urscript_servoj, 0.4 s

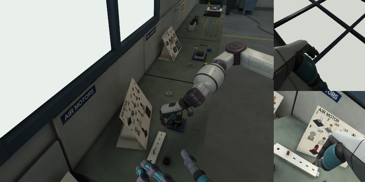R joints 104 46 -105 116 39 -65 85, 702 -106 164, 10 2 -99, 99 4 10, 0, tips 21 48 153, 25 67 155, 9 55 79. L joints 30 26 37 134 49 -49 70, 570 454 601, 79 -59 17, -50 -77 -39, 119, tips 21 14 152, 30 -130 154, 6 -130 154. Torso joints 532. Base. Camera 525 738 1003, 32 -75 -58, -93 -37 -2
servoj([1.8207, 0.7969, -1.8329, 2.0204, 0.6795, -1.1306, 1.4750]) # right
rq_move(255) # right
set_thumb([0.021, 0.048, 0.153]) # right
set_index([0.025, 0.067, 0.155]) # right
set_middle([0.009, 0.055, 0.079]) # right
servoj([0.5285, 0.4459, 0.6437, 2.3414, 0.8493, -0.8470, 1.2239]) # left
rq_move(0) # left
set_thumb([0.021, 0.014, 0.152]) # left
set_index([0.030, -0.130, 0.154]) # left
set_middle([0.006, -0.130, 0.154]) # left
set_torso([0.532])
set_base([0.000, 0.000, 0.0000])

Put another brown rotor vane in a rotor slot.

servoj([1.9381, 1.0805, -1.8798, 2.0984, 0.8882, -0.8478, 1.0251]) # right
set_thumb([0.022, 0.056, 0.151]) # right
set_index([0.027, 0.058, 0.152]) # right
servoj([0.5314, 0.4463, 0.6429, 2.3428, 0.8460, -0.8497, 1.2269]) # left
set_base([0.000, 0.000, 0.0002])
